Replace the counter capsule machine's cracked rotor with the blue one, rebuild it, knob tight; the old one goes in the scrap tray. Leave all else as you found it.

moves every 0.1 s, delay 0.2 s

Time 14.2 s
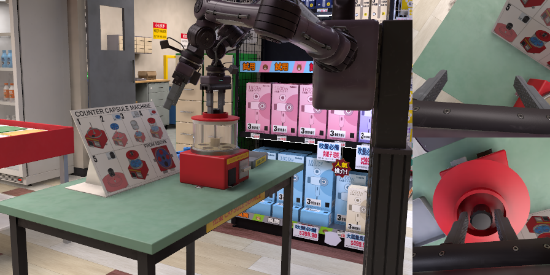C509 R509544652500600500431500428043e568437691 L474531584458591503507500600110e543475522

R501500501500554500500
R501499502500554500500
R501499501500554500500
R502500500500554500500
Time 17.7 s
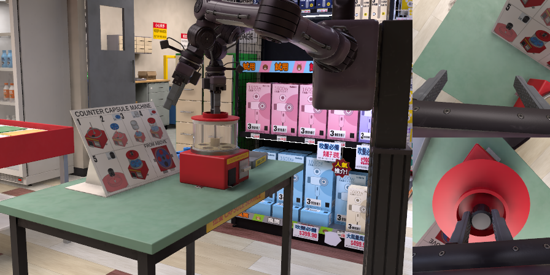C509 R509544652500600500543500410033e559452704 L474531584458591503507500600110e543475522

R502500501500446500500
R502500501500446500500e506488489
R502500501500446500500
R502500501500446500500
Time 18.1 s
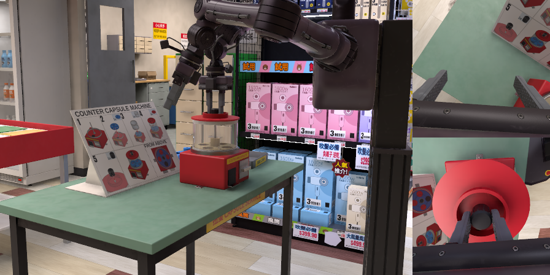C509 R509544652500600501596500471033e562446700 L474531584458591503507500600110e543475522

R501500501500446500500e506488486
R501500501500446500500
R501500501500446500500
R501500501500447500500
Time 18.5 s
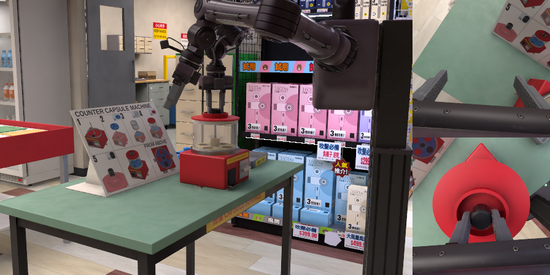C509 R509544652500600500586500552033e566440695 L474531584458591503507500600110e543474522

R501500501500447500500e502496492
R501500501500446500500e499501497
R501500501500446500500e498503499
R501500501500446500500e498503499
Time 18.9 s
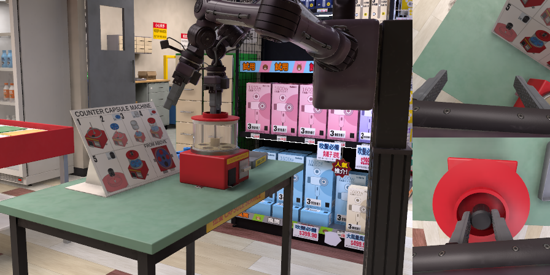C509 R509544652500600500519500598033e568438692 L474531584458591503507500600110e542474522

R501500501500446500500e497502499
R501500501500446500500e498501498
R501500500500447500500e499501497
R501500500500447500500e498502498
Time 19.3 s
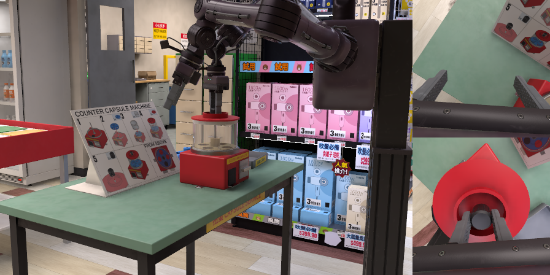C509 R509544652500600500440500580033e568438692 L474531584458591503507500600110e542474522

R501500500500446500500e497503500
R501500500500446500500e497503500
R501500500500446500500e498501498
R501500500500446500500e499501497
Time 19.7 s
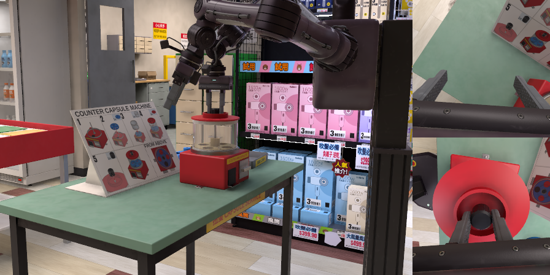C509 R509544652500600500401500510033e568438692 L474531584458591503507500600110e543474522

R502500500500446500500e499502498
R502500500500449500510
R502500500500469500500
R502500500500489500500
